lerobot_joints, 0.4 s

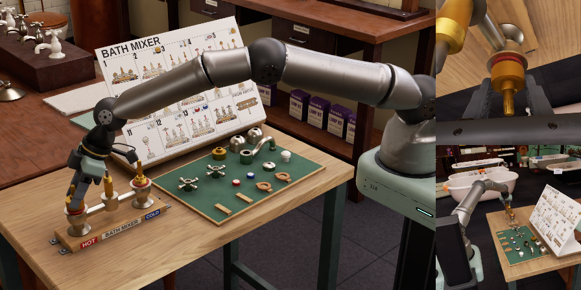R joints 28 66 -16 51 33 39 -33, 714 -438 935, 45 -17 -88, 34 94 0, 40. Torso joints 583. Base. Camera 1186 677 1680, -56 -69 -47, -77 64 -1
{"j1.pos": 28.2, "j2.pos": 66.4, "j3.pos": -16.3, "j4.pos": 50.8, "j5.pos": 32.8, "j6.pos": 39.2, "j7.pos": -32.6, "grip.pos": 36, "t1.pos": 583.5, "forward.pos": 0.0, "left.pos": 0.0, "turn_left.pos": 0.0}

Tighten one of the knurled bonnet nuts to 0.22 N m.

{"j1.pos": 14.7, "j2.pos": 74.4, "j3.pos": -42.7, "j4.pos": 43.2, "j5.pos": 29.8, "j6.pos": 47.5, "j7.pos": 27.6, "grip.pos": 32, "t1.pos": 583.4, "forward.pos": 0.1, "left.pos": -0.1, "turn_left.pos": 0.0}
